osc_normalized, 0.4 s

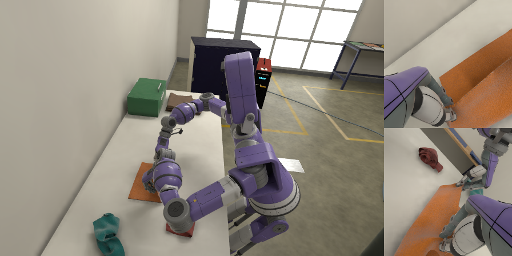R 469 -157 85, 19 3 -98, 3 100 3, 0, tips 16 38 125, 22 52 126, 2 48 125, -12 46 122. L 465 42 86, -26 0 -97, -97 0 26, 0, tips 16 -41 125, 22 -53 126, 3 -45 125, -13 -47 121. Base. Camera 318 872 991, -1 -84 -54, -99 -5 9

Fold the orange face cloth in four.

[0.091, -0.003, -0.052, 0.001, 0.022, 0.001, 1.00, 0.000, 0.000, 0.000, 0.000, 0.000, 0.000, 0.000, 0.000, 0.000, 0.000, 0.000, 0.000, 0.088, -0.002, -0.058, 0.009, 0.082, 0.000, 1.00, 0.000, 0.000, 0.000, 0.000, 0.000, 0.000, 0.000, 0.000, 0.000, 0.000, 0.000, 0.000, 0.000, 0.000, 0.000]
